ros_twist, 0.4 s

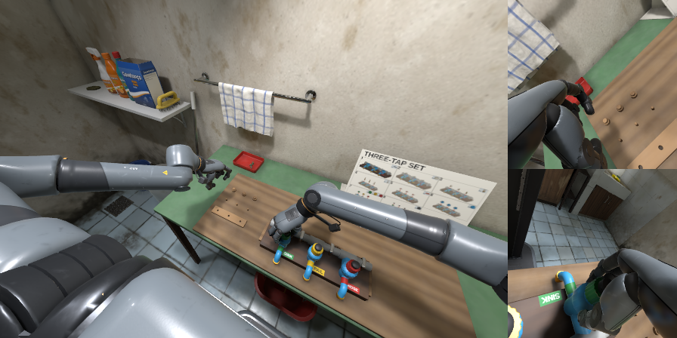R 411 74 109, 1 0 -100, -68 73 -1, 35, tips 16 21 123, 26 74 124, 6 71 124, -13 40 60. L 456 388 182, 1 0 -100, -99 16 -1, 22, tips 17 -19 107, 26 -73 109, 6 -44 74, -13 -40 66. Base. Camera 122 39 704, 63 35 -69, 48 -88 0

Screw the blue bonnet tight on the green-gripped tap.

right_twist: {linear: {x: 0.000, y: -0.004, z: 0.000}, angular: {x: 0.00, y: 0.01, z: -1.56}}
right_gripper: {position: 0.021}
right_thumb: {thumb_x: 0.000, thumb_y: -0.015, thumb_z: 0.005}
right_index: {index_x: 0.000, index_y: 0.009, index_z: 0.004}
right_middle: {middle_x: 0.000, middle_y: 0.010, middle_z: 0.004}
right_ring: {ring_x: 0.000, ring_y: 0.002, ring_z: -0.004}
left_twist: {linear: {x: 0.000, y: 0.000, z: 0.000}, angular: {x: 0.00, y: 0.00, z: 0.00}}
left_gripper: {position: 0.022}
left_thumb: {thumb_x: 0.000, thumb_y: 0.000, thumb_z: 0.000}
left_index: {index_x: 0.000, index_y: 0.000, index_z: 0.000}
left_middle: {middle_x: 0.000, middle_y: 0.000, middle_z: 0.000}
left_ring: {ring_x: 0.000, ring_y: 0.000, ring_z: 0.000}
cmd_vel: {linear: {x: 0.000, y: 0.000}, angular: {z: 0.000}}
